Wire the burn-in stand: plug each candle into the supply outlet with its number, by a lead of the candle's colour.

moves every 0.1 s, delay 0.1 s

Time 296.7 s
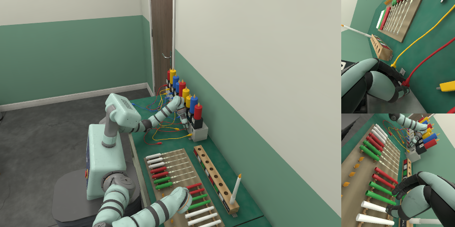C536 R518721385519598497512500599021t513522604i520556605m506556605e451664321 L530754550528596506478500598005t517470604i520451606m504453604e457743543

Lt500488496i499507498m500505498
Lt500501500i500499500m501500500
L498499499t500501500i499499500m501499500
Lt500501500i499498500m500498500e503500496
Lt500501499i499498499m500498499
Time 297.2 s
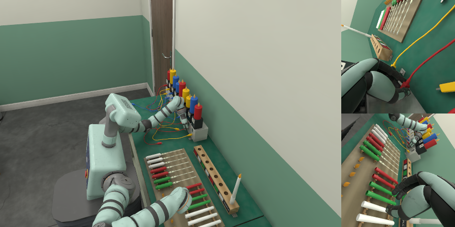C536 R518721385519598497512500599021t513522604i520556605m506556605e451664321 L529754550528596506478500598009t516473604i521450606m505451605e457743543

L499498500t500504499i500493499m500494499
Lt498504499i500495499m500495500
Lt497503501m501496501
hold
Lt498500501
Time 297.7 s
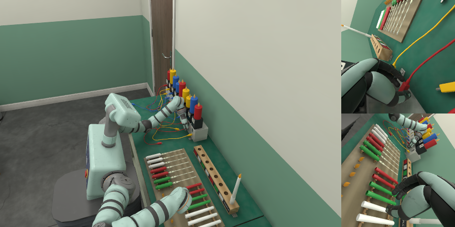C536 R518721385519598497512500599021t513522604i520556605m506556605e451664321 L529754550528596506478500598019t514477604i520444605m505446605e457743542

Li500501500
L498498500t499500500i500499500m500499500
L497495500
L495490499i500499500m500499500e497496508
L489482500500501500500m500499500e491493516
L483474502499502499500t500503500i500498500m500497500
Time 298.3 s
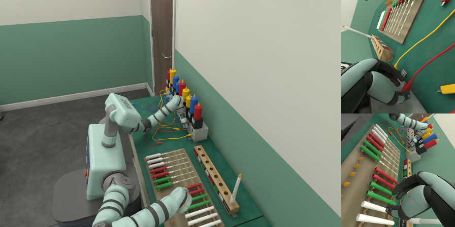C536 R518722385519598498512500599021t513522604i520556605m506556605e451664321 L527750550528596507478500598020t513477605i520444605m505444605e454742546

L477469510498503498500t500504500i500497500m500496500
L472467518497506497500e477477531
L470466525496507497500
L470466528496508497500
L471467528496508497500e477467525
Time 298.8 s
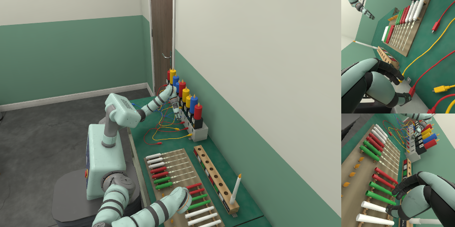C536 R518721385519598498512500599021t513522604i520556605m506556605e450664321 L515734558533594500487505599027t513481605i520441605m505440605e445733559

L473469526496508497500e477465522
L479475520497506497500e483471515
L486483512498503498500
L493492505
L498497501500501500500
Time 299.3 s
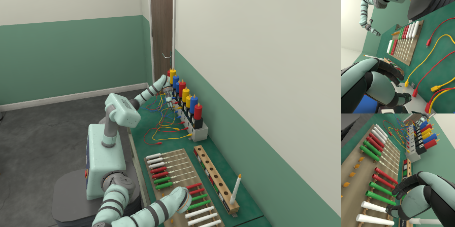C536 R518721385519598497512500599021t513522604i520556605m506556605e451664321 L504722569537592491498511599028t513481605i520441605m505440605e434718569

hold
hold
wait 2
L498499499
L498500499
hold
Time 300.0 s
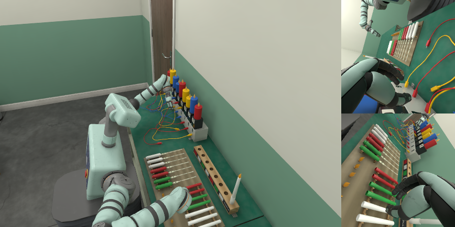C536 R518721385519598497512500599021t513522604i520556605m506556605e451664321 L504722569537593491499511599028t513481605i520441605m505440605e433717569

hold
hold
B500496500
B499485500
B498474501
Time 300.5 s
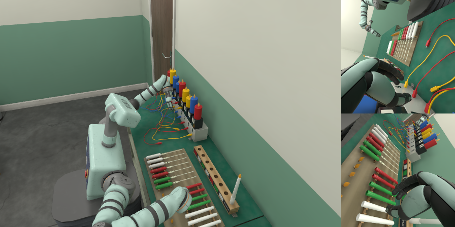C536 R519721384519598497512501599021t513522604i520556605m506556605e451664319 L504723568537592490499511599028t513481605i520441605m505440605e434717567

B498473501
B499483501
hold
hold
hold
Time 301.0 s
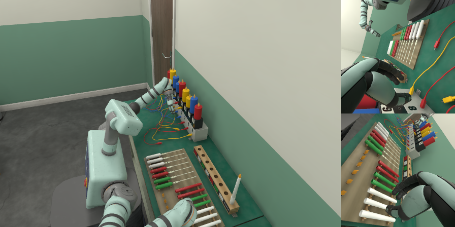C536 R521722374519598498512500599021t513522604i520556605m506556605e454664311 L506722558537593491499510599028t513481605i520441605m505440605e436717559

hold
hold
hold
hold
hold
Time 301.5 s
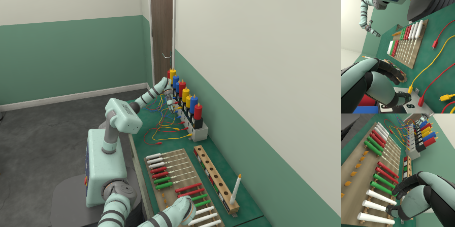C536 R521721375519598498512500599021t513522604i520556605m506556605e454664311 L506722559537593491499510599028t513481605i520441605m505440605e436717559

hold
L499504500
L499511499
L499522499
L500531500
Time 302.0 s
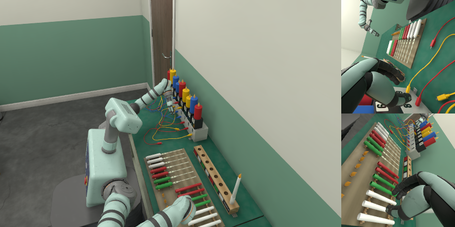C536 R521721375519598498512500599021t513522604i520556605m506556605e454664311 L506726559537592491499511599028t513481605i520441605m505440605e435719559

L500536501
L500538500
L501535499e504525489
L502530499e507521488
L503521499
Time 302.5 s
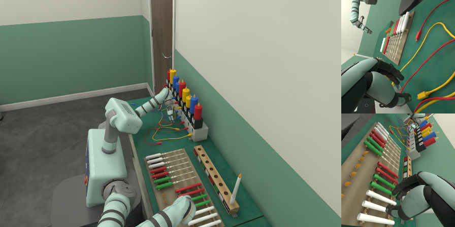C536 R521721375519598497512500599021t513522604i520556605m506556605e454664311 L507746559537592490499511599028t513481605i520441605m505440605e435732555

L502511498
L501504498
hold
hold
hold
L501503497
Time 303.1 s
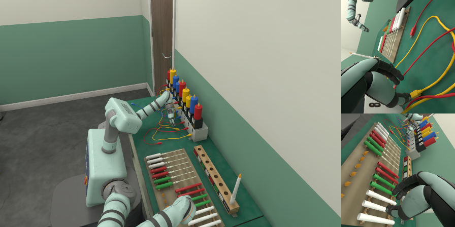C536 R521721375519598497512500599021t513522604i520556605m506556605e454664311 L508751559537593491499511599028t513481605i520441605m505440605e436736552

L503508494
L505513494
L506516496
L506516500
L505513503
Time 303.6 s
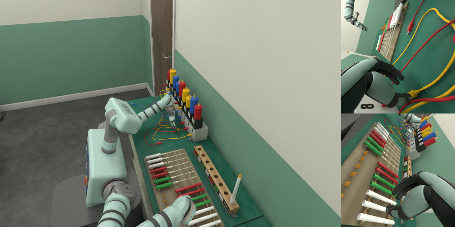C536 R521721375519598497512500599021t513522604i520556605m506556605e454664311 L511758557537593490499511599028t513481605i520441605m505440605e439741549

L504509502
L502506500
L500503500
hold
L500502500t501501500
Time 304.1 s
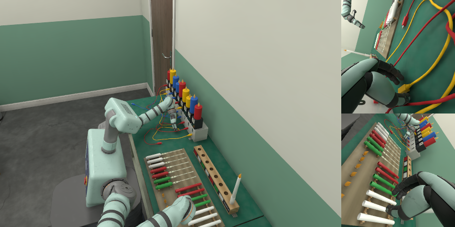C536 R521721375519598498512500599021t513522604i520556605m506556605e454664311 L512762558537592491499510599027t512480604i520441605m505440605e440741548

Lt501497500i500502500m500503500
Lt501491500i500508500m500508500
Lt501495500i500505500m500504500
Lt502492499m500503499
Lt503484495i499506498m500507497
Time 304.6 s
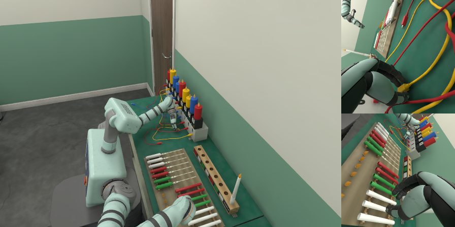C536 R521721375519598498512500599021t513522604i520556605m506556605e454664311 L512762558537592491498510599018t511477604i520446605m505446605e441741548

Lt504476491i498510496m499511495
Li498510497
L499497500
L499492500
L499482500t501487495i499508498m500507498
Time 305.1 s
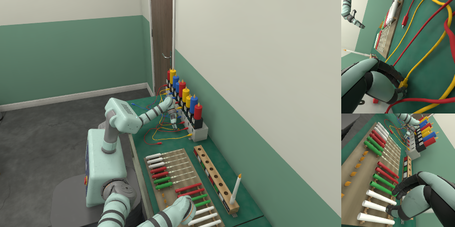C536 R521721375519598497512500599021t513522604i520556605m506556605e454664311 L513762558537593491499511599007t513468602i519448604m505448604e441741548

L499472500t502485494i499509497m500508497
L498466501501498500500t501491497i500506498m500506498
L498463502502495500500e500486508
L497464503502492500500t501490496e499488507
L496466505503488500500t501488496i499507498m500507498e496490507
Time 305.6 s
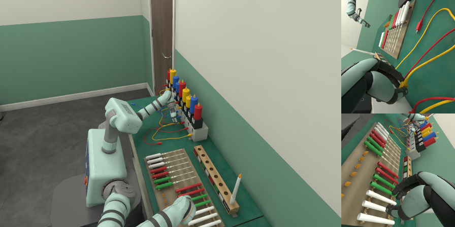C536 R521721375519598498512500599021t513522604i520556605m506556605e454664311 L512746559537593495493508599007t513469603i520449605m505449604e440735552

L496469506504486501500
L497474506504486501500
L502480507504489500500
L506487507503492500500
L508494505
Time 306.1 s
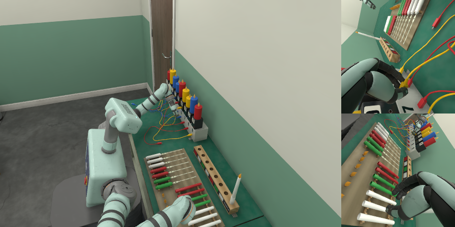C536 R521721375519598497512500599021t513522604i520556605m506556605e454664311 L512733563536593510471501596007t513469603i520449605m505449605e437729555

L507498503
L503499501500499500500t501487495i499506498
hold
hold
L503498501501501498500
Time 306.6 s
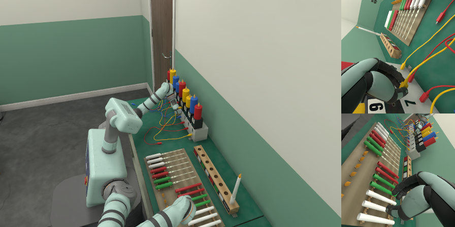C536 R521721375519598497512500599021t513522604i520556605m506556605e454664311 L515732564535593512468500595007t513469603i520449605m505449605e439728555

L508499503501502497500
L510499503501502496500
L509500502502502496500
L506499502
L504498502
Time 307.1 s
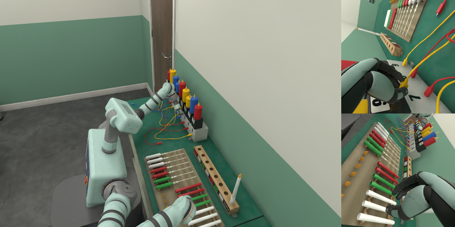C536 R521721375519598497512500599021t513522604i520556605m506556605e454664311 L520733566540591512471500596007t513469603i520449605m505449605e443728553

L503498501
L503498501
L503498502500502500500
L503499502500504500500t502486494i499507498m499507496
Lt501484494i499508498m499509496
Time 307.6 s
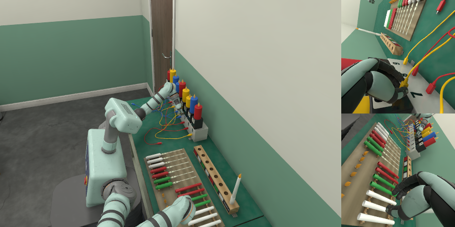C536 R521721375519598498512500599021t513522604i520556605m506556605e454664311 L521732567540591511473500596007t515468603i520449605m505449605e446726553

L501500501500501500500t501482492i498510497m499510495
Lt501481491i498511496
Lt500482492
L500499501t501478489i498514495m500512494
L502499503500503500500t503467479i497520491m500518490
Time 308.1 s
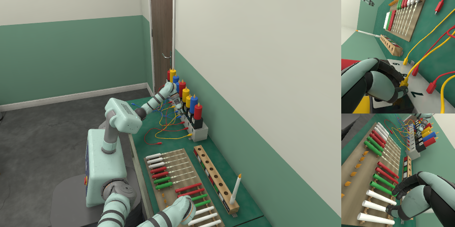C536 R521721375519598498512500599021t513522604i520556605m506556605e454664311 L522732567541591511475500597006t515467603i520448605m505449604e447725552

L503499504500505500500t504466477i497521490m499519489
L504499504500505500500t503465477i496522490m499520489
L505501504500505500500i497524489
L505502505501503500500t501468479
L505502504i495526487m498521488
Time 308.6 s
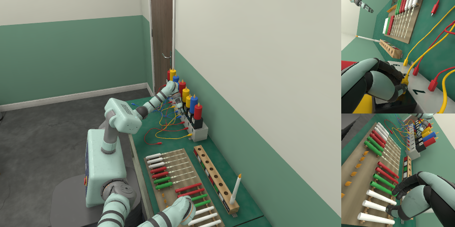C536 R521721375519598498512500599021t513522604i520556605m506556605e454664311 L524732568542591507484500599003t517463601i520446606m506449605e451721552

Lt502470479i496525488m498521488
L503502503500500500500
hold
hold
L499501500
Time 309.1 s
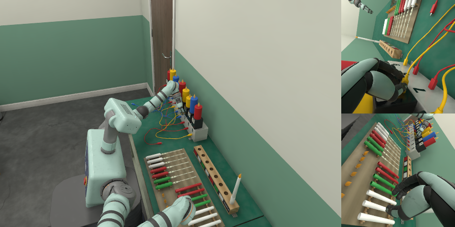C536 R521721375519598498512500599021t513522604i520556605m506556605e454665311 L524732569542590506485500599003t518462601i523446606m505449605e452720551

L497499499
hold
hold
hold
L498499499500500501500t500483492i496514496m500511495
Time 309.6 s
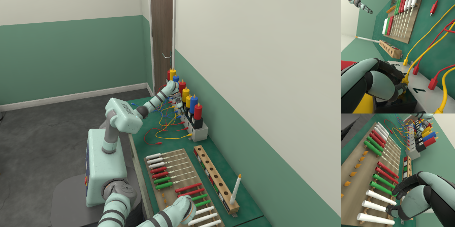C536 R521721375519598497512500599021t513522604i520556605m506556605e454664311 L524732568542590507484500599002t518463601i522446606m505449605e451721552

Lt501500500i500501500m501500500
L498499500t500501500i500499500m500499500
Lt500501500i501499500m500498500
Lt500501499i500498499m500497500
Lt500502499i500498499m500496500
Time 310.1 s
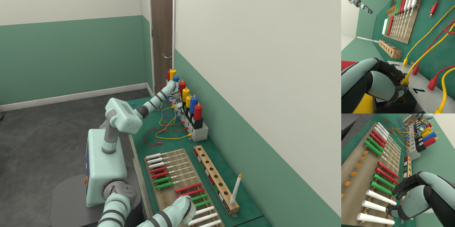C536 R521721375519598498512500599021t513522604i520556605m506556605e453664311 L524732569541591507484500599007t518465602i523443607m505448605e451720552

Li500497499m500496500
Lt500502500m500496500
L499498499i500499500m500498500
Lt498505502i499502500m500501500
L498496499t497507503i498502500m500501500
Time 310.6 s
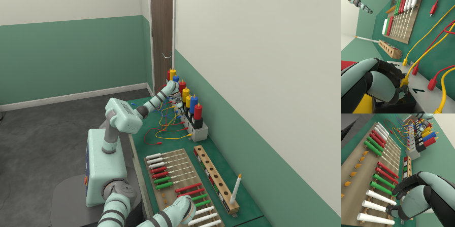C536 R521721375519598497512500599021t513522604i520556605m506556605e453664311 L524732568541591507484500599013t518468601i523440606m505443605e451720552

L496493499t496508503i498503500
L491488499500499500500
L484483499500498500500t498504501i499502500
L478483502499495500500e483502508
L475488507499490500500t499501500e479506508
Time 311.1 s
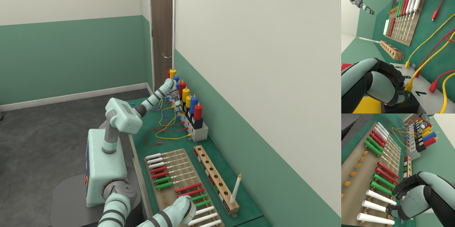C536 R521721375519598498512500599021t513522604i520556605m506556605e453664311 L519726568541591508482500598020t514476604i520444606m505444605e447720554

L474493511499486501500e476508508
L474497515498484502500
L475501516498483502500
L476503517499482501500
L475503517499482501500
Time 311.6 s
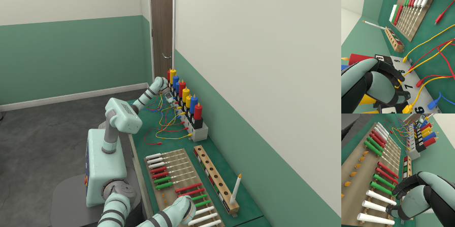C536 R521721375519598498512500599021t513522604i520556605m506556605e454664311 L505725576536592517454501589020t513477604i520444606m505444605e433724559

L475504517498483501500
L475505517498483501500
L476505517498482501500e480511499
L476505516498482501500e482511498
L476505516498483501500e482509498
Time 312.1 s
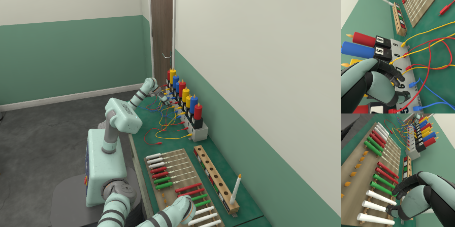C536 R521721375519598498512500599021t513522604i520556605m506556605e454665311 L492728586527593524427504568020t513477604i520444606m505444605e419729560

L476504517499483501500e482508497
L475505517499482501500
L475505516498482500500
L476505516498483500500
L476505517498483501500
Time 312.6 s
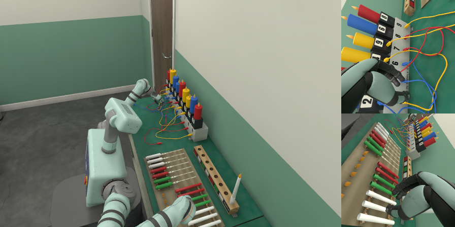C536 R521721375519598497512500599021t513522604i520556605m506556605e454664311 L478732596518594528408505540020t513477604i520444606m505444605e408734558

L476505517498482500500e489508496
L475504517499482500500e490509495
L476504517499482500500
L476504517499482500500
L475505517498482500500
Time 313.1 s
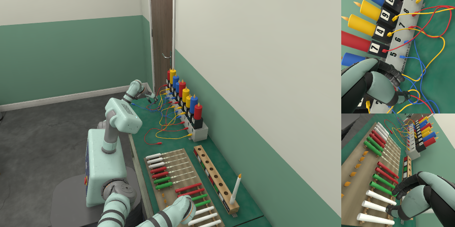C536 R521721375519598497512500599021t513522604i520556605m506556605e454665311 L465735606508595529400506507020t513477604i520444606m505444605e400738556

L475505517498482499500
L476505517499483499500
L476505517499483499500e496506496
L476504517499482499500e497506496
L476505517499482499500e496504496
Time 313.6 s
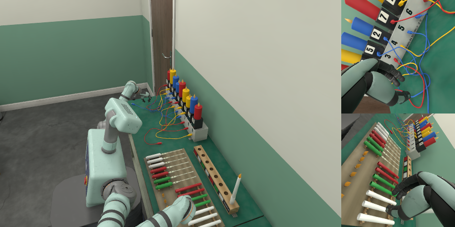C536 R521721375519598497512500599021t513522604i520556605m506556605e454665311 L451739616501596527404508473020t513477604i520444606m505444605e395741553

L475505517499482500500e496503497
L475504517499482499500
L476505517499482499500
L476504517500482499500
L475504517500482499500
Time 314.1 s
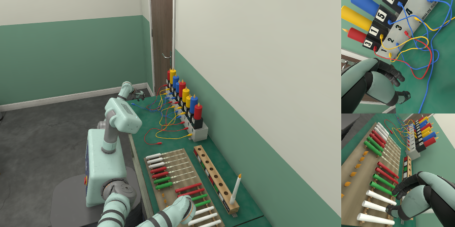C536 R521721375519598497512500599021t513522604i520556605m506556605e454665311 L438742626494597523419509442020t513477604i520444606m505444605e393742552

L476505517500483498500
L476505517500483498500
L477506516500484499500
L480509514500486499500
L486511510500490499500
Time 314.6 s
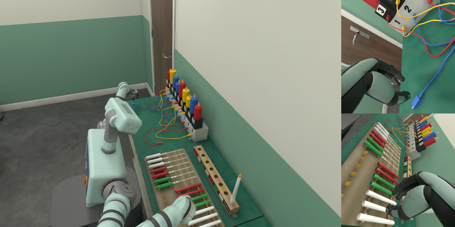C536 R521721375519598497512500599021t513522604i520556605m506556605e454664311 L425747636490597520441510420020t513477604i520444606m505444605e391742551

L492510505500495500500
L497506502
hold
hold
hold
hold
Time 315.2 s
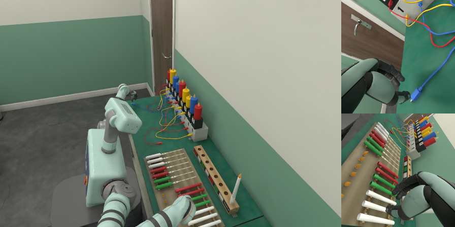C536 R521721375519598497512500599021t513522604i520556605m506556605e454664311 L422751638489598519447510416020t513477604i520444606m505444605e391743551

hold
hold
L500498499
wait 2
L499505500500499500500
L498514501500497500500
L497521502500496500500
L497523503500496500500
L497518502501497500500e504509495
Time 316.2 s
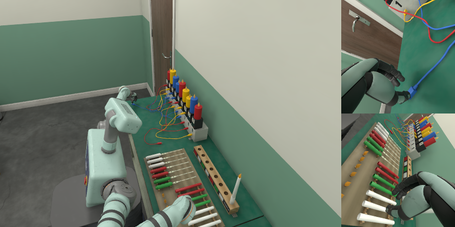C536 R521721375519598497512500599021t513522604i520556605m506556605e454664311 L422757639488598518450510414020t513477604i520444606m505444605e391746549

L498511500
L499503500
L499502500t500501500
hold
Lt500499500i500504499m500502500
